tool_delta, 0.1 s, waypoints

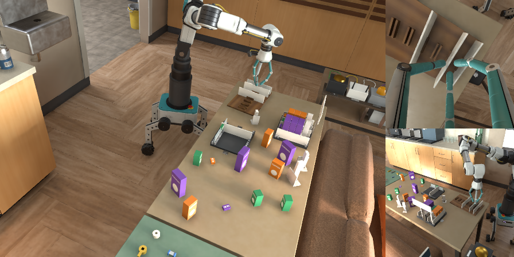R 443 908 1570, 0 100 0, 51 0 86, 20, tips 0 -16 200, 15 8 200, -14 9 199. Base. Camera 1781, 5 63 78, 100 -8 0

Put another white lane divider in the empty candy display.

R500500513500501498500t500500500i500500500m500500500 B500500500
